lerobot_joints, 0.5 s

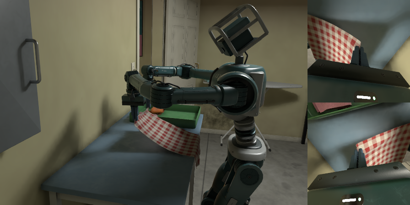R joints 90 31 -84 85 -86 94 -36, 508 -126 158, -5 7 -100, -100 -1 5, 2. L joints 91 31 -85 85 -85 94 -36, 507 131 159, -5 -7 -100, 100 0 -5, 2. Torso joints 459. Base. Camera 127 1325 561, 23 -94 -25, -97 -24 2
{"right_j1.pos": 90.1, "right_j2.pos": 30.7, "right_j3.pos": -84.4, "right_j4.pos": 84.5, "right_j5.pos": -85.6, "right_j6.pos": 94.0, "right_j7.pos": -36.4, "right_grip.pos": 2, "left_j1.pos": 90.7, "left_j2.pos": 31.5, "left_j3.pos": -85.2, "left_j4.pos": 85.1, "left_j5.pos": -85.1, "left_j6.pos": 93.9, "left_j7.pos": -35.8, "left_grip.pos": 2, "t1.pos": 458.6, "forward.pos": 0.0, "left.pos": 0.0, "turn_left.pos": 0.0}

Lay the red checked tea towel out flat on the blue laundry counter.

{"right_j1.pos": 84.2, "right_j2.pos": 20.7, "right_j3.pos": -87.8, "right_j4.pos": 62.2, "right_j5.pos": -92.5, "right_j6.pos": 85.7, "right_j7.pos": -49.4, "right_grip.pos": 3, "left_j1.pos": 84.7, "left_j2.pos": 21.9, "left_j3.pos": -88.6, "left_j4.pos": 63.7, "left_j5.pos": -92.0, "left_j6.pos": 85.8, "left_j7.pos": -47.8, "left_grip.pos": 1, "t1.pos": 458.6, "forward.pos": 0.0, "left.pos": 0.0, "turn_left.pos": 0.0}
